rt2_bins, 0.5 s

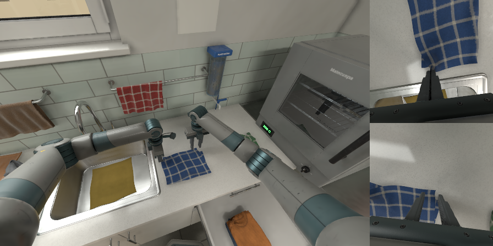R 655 -34 952, 0 0 -100, 35 -94 0, 38. L 559 168 945, 0 0 -100, -94 -34 0, 2. Base. Head 3 45. Camera 139 6 1669, 70 4 -71, 5 -100 0

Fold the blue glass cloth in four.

0 129 129 121 128 128 128 173 128 128 128 128 128 128 255 128 128 128 128 128
